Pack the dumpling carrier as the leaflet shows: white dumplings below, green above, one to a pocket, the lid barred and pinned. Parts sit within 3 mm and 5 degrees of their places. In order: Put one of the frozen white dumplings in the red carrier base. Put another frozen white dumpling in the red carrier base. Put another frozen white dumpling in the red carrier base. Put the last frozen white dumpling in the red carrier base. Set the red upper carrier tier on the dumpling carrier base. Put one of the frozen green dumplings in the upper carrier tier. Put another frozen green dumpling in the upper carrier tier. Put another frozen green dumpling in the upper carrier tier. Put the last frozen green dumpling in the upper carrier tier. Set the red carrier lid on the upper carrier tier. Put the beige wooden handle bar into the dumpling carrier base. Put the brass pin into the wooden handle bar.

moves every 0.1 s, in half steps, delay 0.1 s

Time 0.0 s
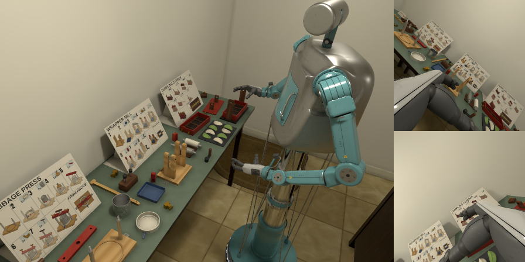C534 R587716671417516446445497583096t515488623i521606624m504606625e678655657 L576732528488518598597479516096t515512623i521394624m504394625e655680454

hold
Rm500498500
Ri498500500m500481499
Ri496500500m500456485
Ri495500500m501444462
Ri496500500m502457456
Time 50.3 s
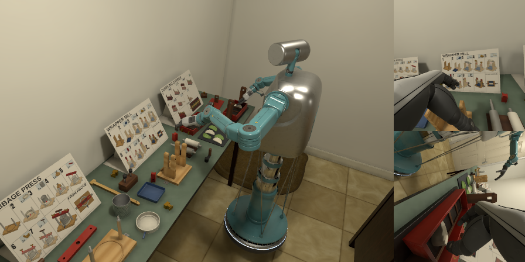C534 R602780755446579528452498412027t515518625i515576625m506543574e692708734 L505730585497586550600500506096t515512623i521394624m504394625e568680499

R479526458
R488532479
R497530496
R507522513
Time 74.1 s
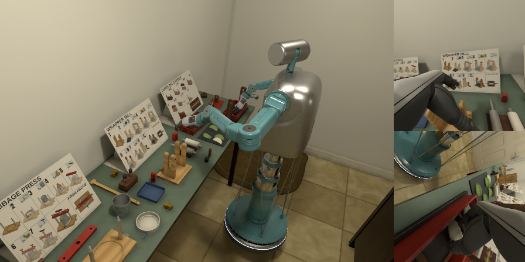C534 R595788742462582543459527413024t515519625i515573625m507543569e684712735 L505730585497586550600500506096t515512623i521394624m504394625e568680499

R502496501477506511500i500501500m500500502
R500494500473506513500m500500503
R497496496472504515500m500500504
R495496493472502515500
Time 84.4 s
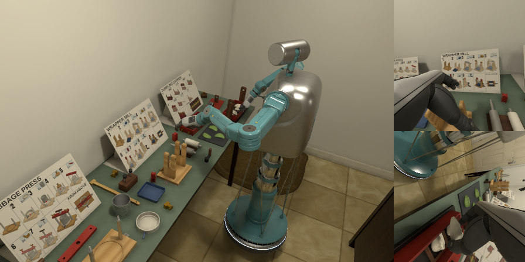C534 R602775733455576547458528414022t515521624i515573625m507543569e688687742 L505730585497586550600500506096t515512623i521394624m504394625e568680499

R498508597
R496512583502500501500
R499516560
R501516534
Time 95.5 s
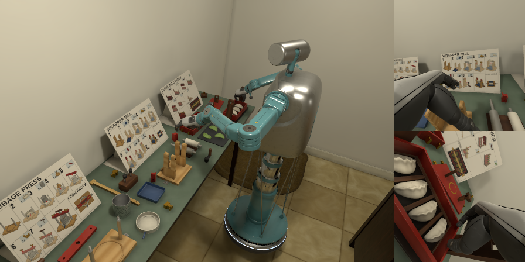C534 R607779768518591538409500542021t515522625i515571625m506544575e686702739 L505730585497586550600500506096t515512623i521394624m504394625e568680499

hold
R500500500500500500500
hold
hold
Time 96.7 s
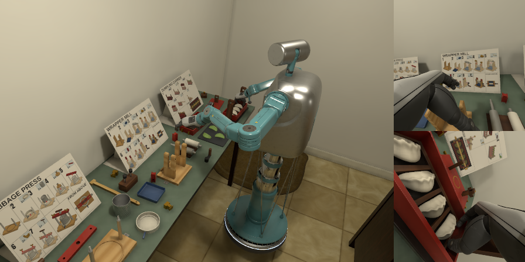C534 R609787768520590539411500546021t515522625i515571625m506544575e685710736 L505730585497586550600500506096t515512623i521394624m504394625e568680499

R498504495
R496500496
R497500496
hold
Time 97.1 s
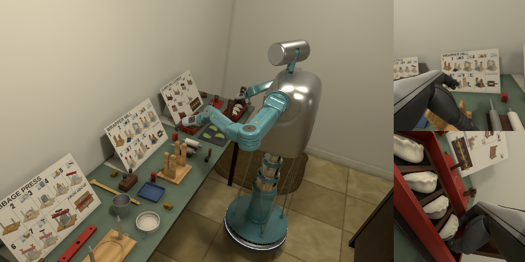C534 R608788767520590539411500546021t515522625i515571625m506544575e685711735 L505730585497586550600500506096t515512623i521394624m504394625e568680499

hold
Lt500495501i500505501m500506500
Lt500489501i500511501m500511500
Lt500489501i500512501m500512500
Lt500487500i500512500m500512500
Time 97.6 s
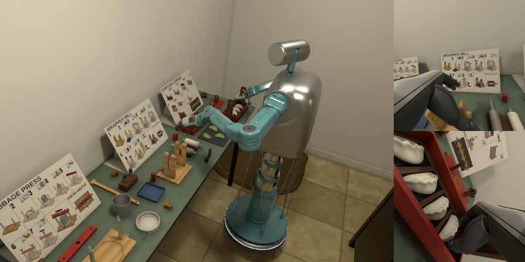C534 R608788767520590539411500546021t515522625i515571625m506544575e685711735 L505730585497586550600500506093t515507624i521400625m504399625e568680499

Lt500488500i500511500m500512500
Lt500488500i500511500m500512500
Lt500487500i500511500m500512500
Lt500488500i500512500m500512500
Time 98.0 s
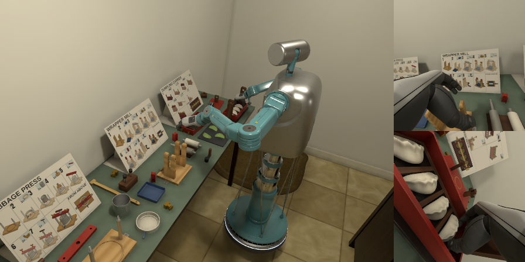C534 R608788767520590539411500546021t515522625i515571625m506544575e685711735 L505730585497586550600500506063t515492624i521415626m504414625e568680499

Lt500490500i500512500m500512500
Lt500491500i500511500m500511500
Lt500492500i500506500m500505500
Lt500497500i500504500m500504500
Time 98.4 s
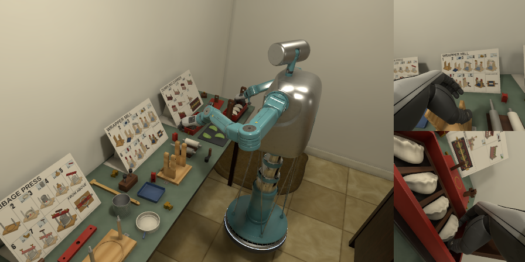C534 R608788767520590539411500546021t515522625i515571625m506544575e685711735 L505730585497586550600500506036t515480624i521429626m504428625e568680499

Lt500497500
Li500503499
R500492500 L502506510t500494499i500505499m500503499
R502480501 L504516527497504501500t500499500i500499500m500501500
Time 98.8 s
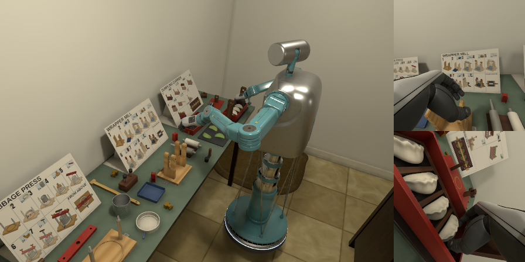C534 R608788767520590539411500546021t515522625i515571625m506544575e685711735 L505730585497586550600500506027t515475625i521434625m504432625e568680499

R499462502t500504500i500496500 L509528549496506503500i500498500
R494446499t500508498i500495499m500500499 L511540572496510504500m500499500
R475438501497502501500t500503500i500499500m500499500 L515550590493512505500i500499500
R446440504496502503500t500503500i500498500 L516554597493514505500
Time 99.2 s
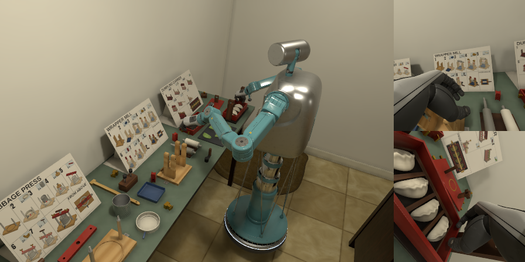C534 R606777767520590539411500547013t515527624i516568625m506544574e685705738 L507738599498588547600502499026t515474624i521433625m504433625e563706509

R420446507495500506500t501508498i501492498m500500498 L519554601492516507500
R406454509494500508500t500501500i499500500m500501500 L519556601491518509500
R398464507493500510500t499498500i499501500 L519554601491520509500
R393472500493500510500t499495501 L518554598491520509500e486548582
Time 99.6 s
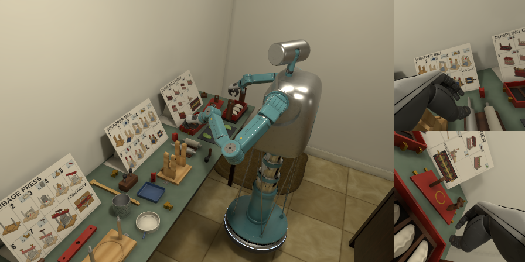C534 R587767769516593534412497547011t515529624i515567625m506544574e673713738 L511750620499591541599507486026t515474624i521432625m504433625e558723528

R391478495492500512500i500501501m500500501 L518556598493520510500e491540580
R392484488494500513500 L518556598493518510500e495538582
R395490481494500513500 L518556598493518510500
R396496470491500513500 L518554598493518510500
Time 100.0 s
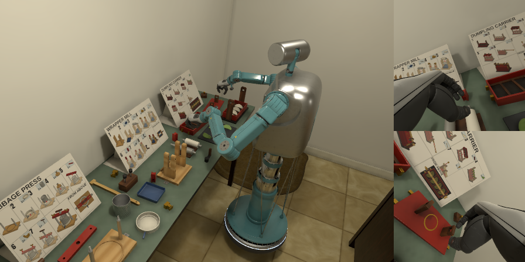C534 R567764767509595530412494547014t515527624i515568626m506544574e659719735 L515760639498593537596512473026t515474624i521432625m504433625e557730541

R398502462491500513500 L518554598496518509500
R403508454491500513500 L518554598496518509500
R409514445491500513500 L518556594496516509500
R415520437491500513500 L517552591496514509500e512508584
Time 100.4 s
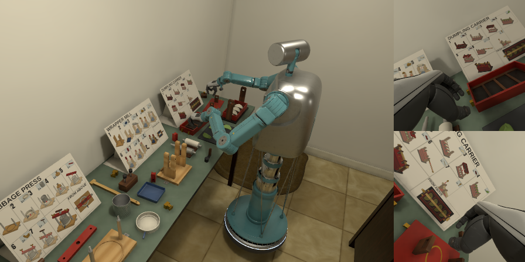C534 R542766757499598522413488548014t515527624i515568626m506544574e636724727 L519774662496595532589518459026t515474624i521432625m504433625e559736565

R423524430493502514500 L516546580498510508500e511502572
R428528424493502514500 L512534562500508504500
R437534420492500512500 L506522537499504502500
R445536414492500512500e462514452
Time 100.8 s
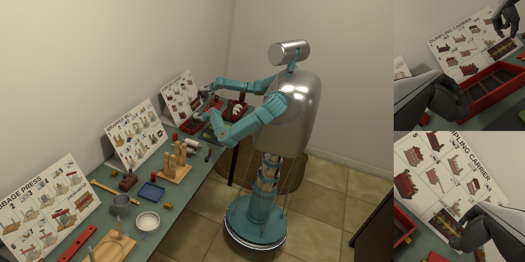C534 R528771743491598517415484550014t515527624i515568626m506544574e627727719 L522781675495595531586520453026t515474624i521432625m504433625e560736576

R453536411493500510500e468516453
R461538413496500509500e473518451
R471536423496500509500
R482526442 L500500500
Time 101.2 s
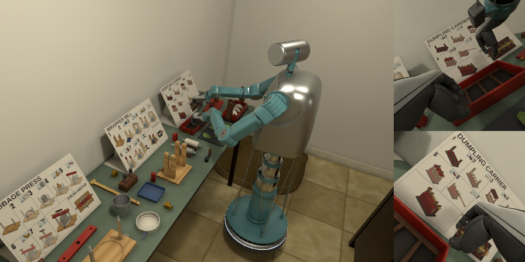C534 R518779723484598512416480551014t515527624i515568626m506544574e619731706 L522782676494595531586520453026t515474624i521432625m504433625e561736578

R491516464496500503500
R497506483
hold
hold
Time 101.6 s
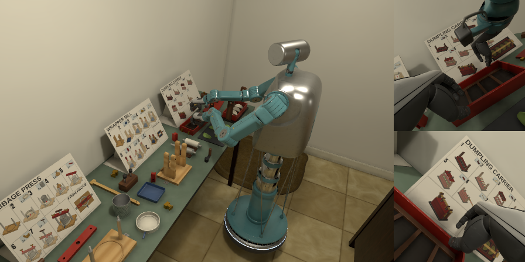C534 R516781718483598511417480551014t515527624i515568626m506544574e618732703 L522782676494595531586520453026t515474624i521432625m504433625e561736578

hold
R501518503 L499516502
R503534504502500501500 L497532501502500501500
R502540501 L499538502
R501534498 L500532500
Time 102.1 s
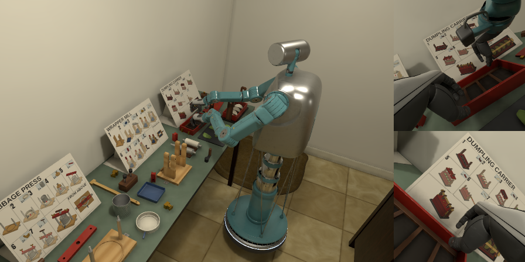C534 R517786718482598511417479551014t515527624i515568626m506544574e618733702 L521786676494595531586521453026t515474624i521432625m504433625e563737579

R500526500 L500526500
R500520500 L500518500
R500510500 L500510500
hold
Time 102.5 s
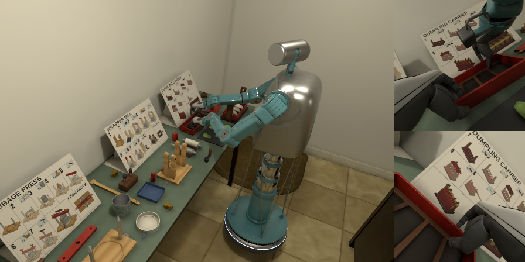C534 R517791718482598511417479551014t515527624i515568626m506544574e617733700 L521790676494595531586521453026t515474624i521432625m504433625e564738579

R500500500
Rt500503500i500496499 Lt500497500i500502500m500502500
Rt500505500i500494500 Lt500494500i500504500m500504500
Li500504500m500504500
Rt500504500i500496500 Lt500495500i500504500m500504500
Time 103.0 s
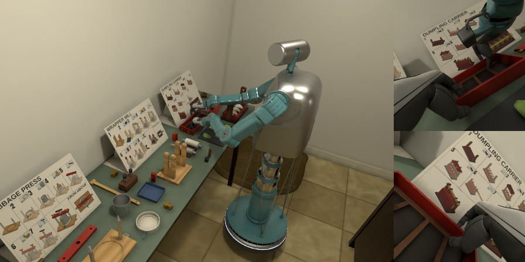C534 R517791718482598511417479551009t515530624i516564626m506544574e617733700 L521791676494595531586521453020t515470625i521435625m504435625e564738580

Rt500503500i500494500 Lt500495500i500504500m500504500
Rt500503500i500494500 Lt500496500i500504500m500504500
Rt500504500i501494500 Lt500495500i500504500m500504500
Rt500504500i501494500 Lt500495500i500505500m500504500
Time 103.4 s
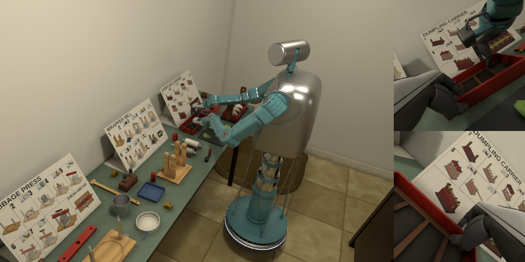C534 R517791718482598511417479551002t515533624i516558626m506544574e617733700 L521791676494595531586521453010t515465625i521440625m504440625e564738579

Rt500504500i501494499 Lt500499500i500505500m500504500
Rt500504500i500499499 Lt500501499i500505500m500505500
Rt500501500i500498499 Li500505500m500505500
Rt500506498i501491498m500500499 Lm499500500
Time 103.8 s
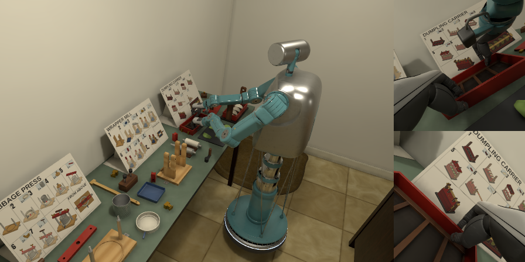C534 R517791718482598511417479551000t515537625i516555626m506544575e617733700 L521791676494595531586521453005t515464624i521445626m504444625e564738579

Rt501512495i503484494m500500497 Lt500491498i500503498m500500499
Rt502517493i504479491 Lt501484495i499506496m500502498
Rm500500497 Lt502479493i499509495m501505497
Rt502518493i503481492m500500497 Lt502482494i499510496
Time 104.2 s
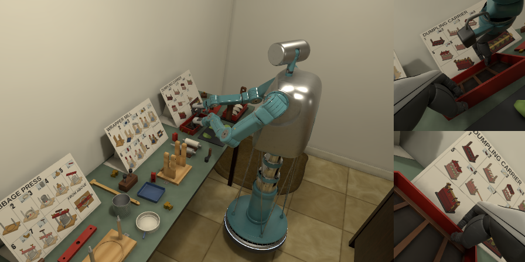C534 R517791718482598511417479551000t515537624i517553626m506544572e617733700 L521791676494595531586521453002t515463624i521446625m504445625e564738579

Rm500500497
Rm500500497 Lt502484494
Li499511495m500506497
Rm500500497
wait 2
Rm500500497
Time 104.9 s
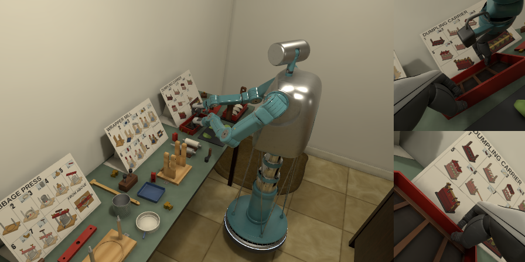C534 R517791718482598511417479551000t516538624i517553626m506544566e617733700 L521791676494595531586521453001t515461624i520446625m504445625e564738579

R500494500 L500492500
R500484500 L500482500
R500466500m500501498 L500466500
R500446500 L500448500
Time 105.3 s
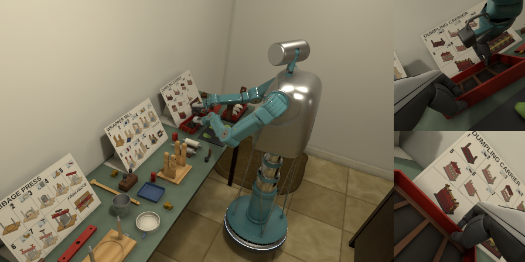C534 R517789718482598511417479551000t516538624i517553626m506544564e618733701 L521789676494595531586521453001t515461624i520446625m504445625e564738579

R500426500 L500426500e475482487
R501410498 L498410499
R501410498 L500410500
R500424500e497482523 L500422500
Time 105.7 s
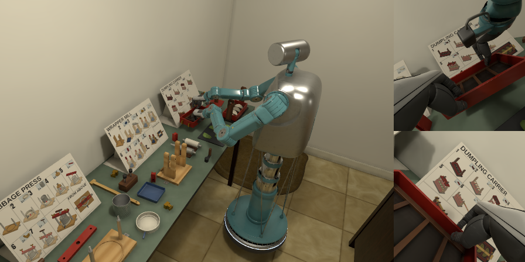C534 R517773718482598511417479551000t516538624i517553626m506545562e619732705 L521773676494595531586521453001t515461624i520446625m504445625e559735577

R500448500 L499446502
R500474500 L499474502
hold
hold
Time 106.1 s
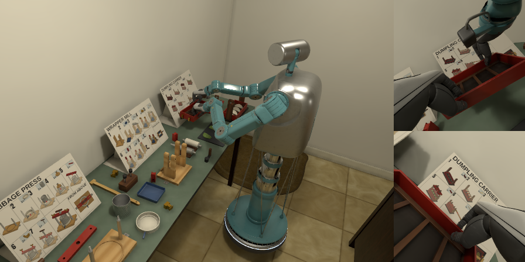C534 R517764718482598511417479551000t516538624i517553626m506545562e619729708 L521763676494595531586521453001t515461624i520446625m504445625e556732577

hold
B499497500
B497486500
R502500501 B495471499
B492457499
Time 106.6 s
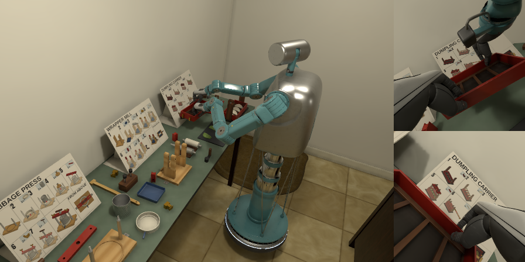C534 R519764721482598512417479551000t516538624i517553626m506545562e620729710 L523764678494595532586521453001t514461624i520446625m504445625e558732579

B490448499
B489445499
B489447499
B491454499
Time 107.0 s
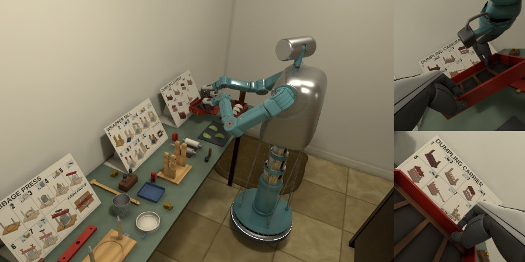C534 R536764743482598511417479552000t516538624i517553626m506545562e637729732 L540763700494595531586521453001t514461624i520446625m504445625e574732601

B494466500
B496480500
hold
L498500495
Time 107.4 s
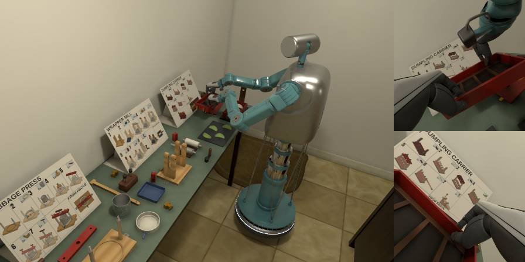C534 R542764752482598511417479552000t516538624i517553626m506545562e644729740 L547763709494595531586521453001t514461624i520446625m504445625e581732610

hold
hold
hold
hold
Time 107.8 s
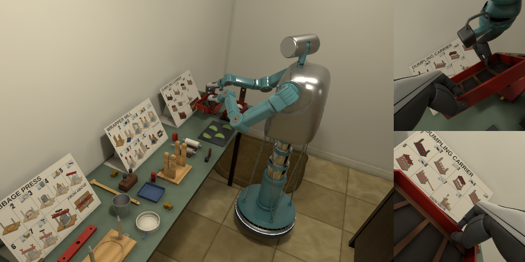C534 R542764751482598511417479552000t516538624i517553626m506545562e643729740 L546764708494595531586521453001t514461624i520446625m504445625e580732609

Lt504484494i500510496m500507497
hold
hold
R512486504 L513488506
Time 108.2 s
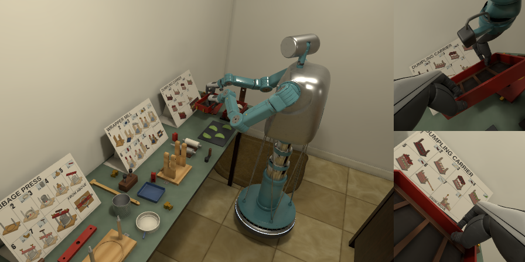C534 R542764751482598511417479552000t516538624i517553626m506545562e643729740 L546764708494595531586521453001t515461624i520446625m504445625e580732609

R525474508 L526474511
R541460516 L542458519
R553450520 L554448522
R558444522498498499500 L562444524500498500500
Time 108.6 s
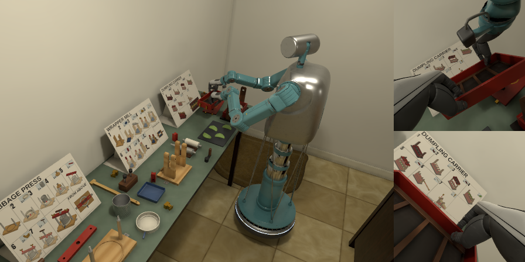C534 R548758753482598512417479552000t516538624i517553626m506545562e647730743 L552758711494595531586521453001t515461624i520446625m504445625e581732611

R561446521498496499500 L566444524
R565450521 L571446524500496500500
R568452521500496500500 L573450523498496499500e515492550
R571460520501496498500 L578458523498496499500e518492549
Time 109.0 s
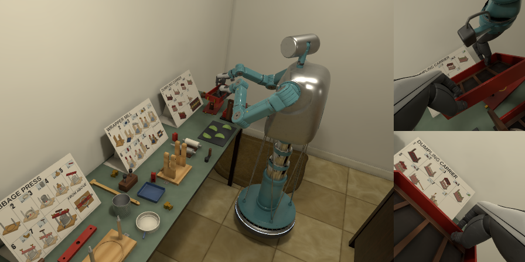C534 R561747758482598511416479550000t516538624i517553626m506545562e657729751 L566746716494595531587521455001t515461624i520446625m504445625e584732619

R572466521499496497500 L581464525500496500500e513484549
R576476522498496499500 L584474524500496500500e501470547
R579486521 L586482525e492458547
R579496521 L584494524500498500500e496460549
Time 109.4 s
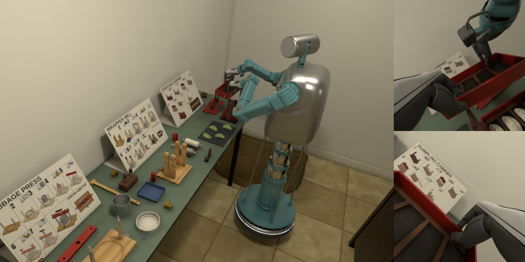C534 R577740763482598510415479547000t516538624i517553626m506545562e671727759 L583740720493595531588521457001t515461624i520446625m504445625e586728629

R577502521e583480526 L579502521e504464547
R564506516501498498500 L564506519e507470539
R546506512 L547506514e505474530
R522506504 L523506507e503486517
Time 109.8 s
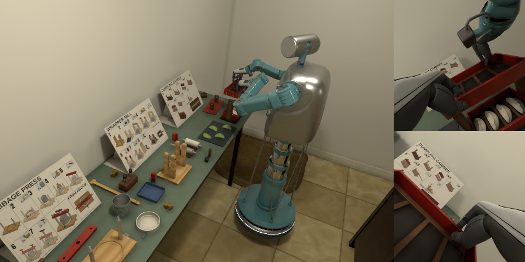C534 R593741767482598510414479547000t516538624i517553626m506545562e690723764 L599740725492595531588521457001t515461624i520446625m504445625e586719640

R506502501498500499500t503517494 L508502502e501494507
hold
hold
R497510501501498498500 L499512502501498498500e500500500
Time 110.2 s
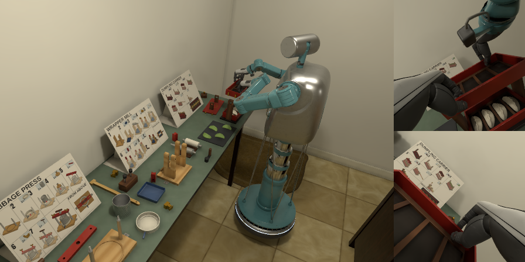C534 R594741767482598510414480547000t516538624i517553626m506545562e692722764 L600741725493595531588520457001t515461624i520446625m504445625e586719641

R496522500502496496500 L499522502502496496500e498500499
R494524499 L499526502502496496500e496498498
R496522500 L499522502e496496498
R498522499 L499520502e497500496
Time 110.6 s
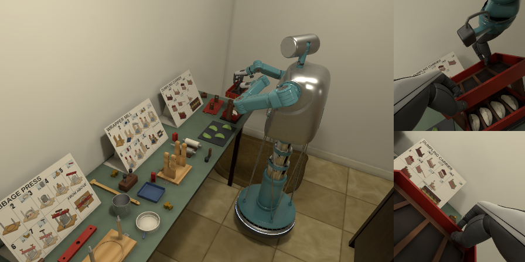C534 R593745767484598510413481545000t516538624i517553626m506545562e692723764 L601745725494595531589519459001t515461624i520446625m504445625e586719640

R499522497 L500520500e500504496
R498520499 L500518500
R498518499 L499516502
L499510502
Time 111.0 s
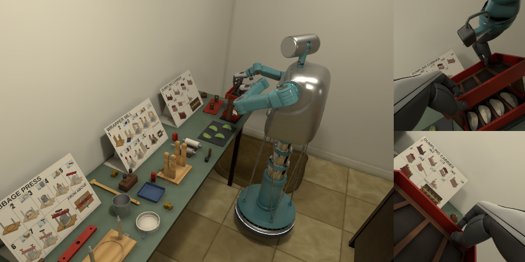C534 R593749767484598510413481545000t516538624i517553626m506545562e693724763 L601749725494595531589519459001t515461624i520446625m504445625e586719639

hold
hold
R499520497 L500518500
R499542497 L500538500
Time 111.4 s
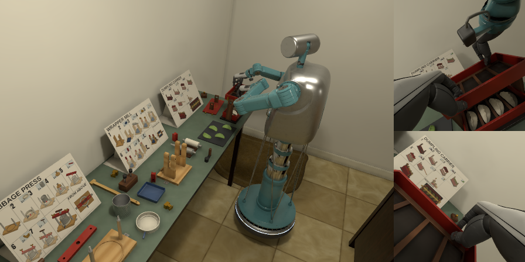C534 R593750767483598510413481545000t516538624i517553626m506545562e693725762 L601750726494595531589519459001t515461624i520446625m504445625e586720639

R498556499 L500554500
R498560499 L500558500
R499562497 L500560500e509518491
R499562497 L500558500
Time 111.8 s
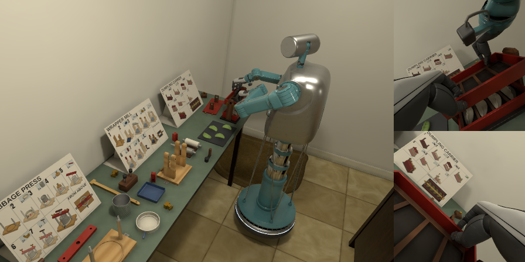C534 R593763767484598510413481545000t516538624i517553626m506545562e695729759 L600763726494595531589519459001t515461624i520446625m504445625e589725637

R501558498 L500556500e519526489
R499552497 L500548500e525532486
R499540497 L500536500
R499528497 L500524500
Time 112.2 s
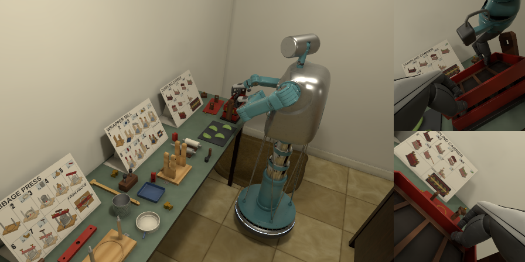C534 R593773767484598510413481545000t516538624i517553626m506545562e695732756 L601773725494595531589519459001t515461624i520446625m504445625e592729635

R498522499 L500518500
R498518499 L500514500
L500508500
R501504498
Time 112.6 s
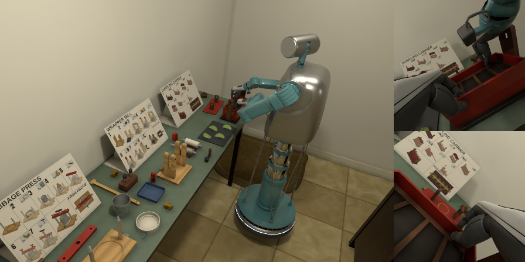C534 R593777767484598510413481545000t516538624i517553626m506545562e695733754 L600777725494595531589519459001t515461624i520446625m504445625e594731634

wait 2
R498502499t502513495i502485494 Lt502488496i500507498m500505497
Rt501504499i501495499 Lt501496499i500502499m500502499
Rt500499500i500501500 Lt500501500i500499500m500499500
Rt500499500i500501500 Lt500501500m500499500
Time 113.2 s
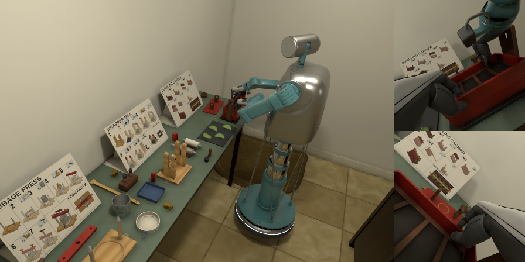C534 R593777767484598510413481545000t516537624i517555627m506545562e695733754 L601777725494595531589519459003t515462624i520445625m504444625e594731634

Rt500498500i499502500 L500502500t500502500i500498500m500498500
Rt500498500i499503500 Lt500502500i500498500m500497500
Rt500495500i499509500m500499502 Lt501505500i500494500m500494500
Rt500490500i499511498m500499506 Lt501508500i500492500m500492500
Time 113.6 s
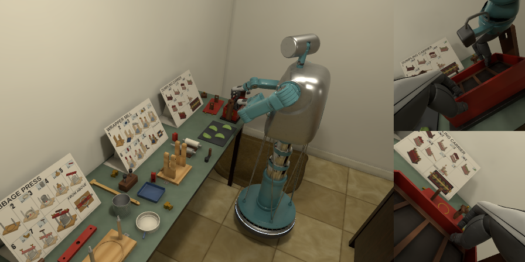C534 R593777767484598510413481545001t516534624i516556627m506545563e695734754 L600777725494595531589519460009t515465624i520442625m504441625e594731634

Rt500489500i499513498 Lt500506500
Rt500492500i499507499 Lt500504500i501496500
Rt499500500i499502500m500498504
Rt500503500m500498504
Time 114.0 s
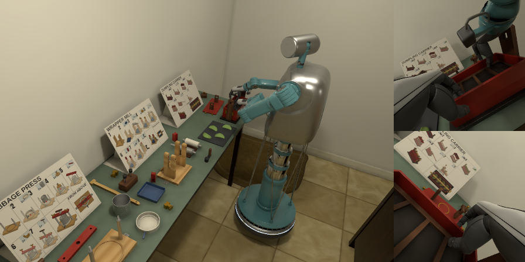C534 R593777767484598510413481545016t515524624i516567625m506544568e695734754 L601777725494595531589519460021t515471624i521435625m504435625e594731634

Rm500499504
Rt500502500
Rm500501502 L500498500
L500484500
L500466500
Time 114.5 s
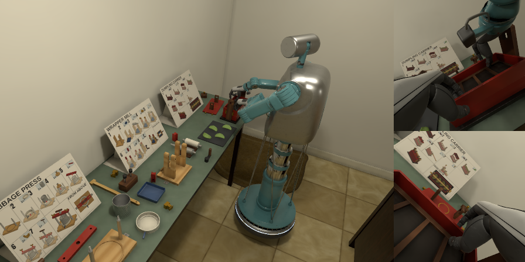C534 R593777767484598510413481545011t515528624i515566625m506542572e695734754 L601777725494595531589519460022t515472624i521435625m504435625e594731634

Rm500501501 L500446500
R500498500m500501501 L500428500e482478509
R500484500 L496412491e473470509
R500466500t500496500i500503500 L487402482e463466502
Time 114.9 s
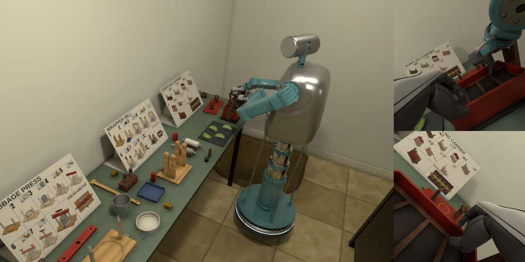C534 R593777767484598510413481545012t515528624i515566625m506543574e695733754 L601763725494595532589519460022t515472624i521435625m504435625e590727635

R501448498t500491500i500509500 L465410467e449462486
R498432490t500488500i500511500 L445424453e441466466
R489422468t500491500 L430444438501496498500e444478443
R481422444 L423462430503492495500e449490428
